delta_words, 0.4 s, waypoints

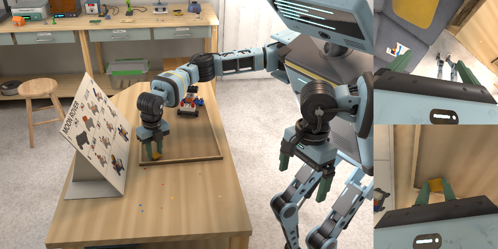R -131 779 1032, 1 100 0, 81 -1 58, 31. L 257 548 613, 0 100 0, -47 0 88, 110. Camera 1628, -1 54 84, 100 2 0

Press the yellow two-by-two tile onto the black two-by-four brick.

R right 20 up 80 away 50 ccw 5 close 10 L right 1 tipaway 0
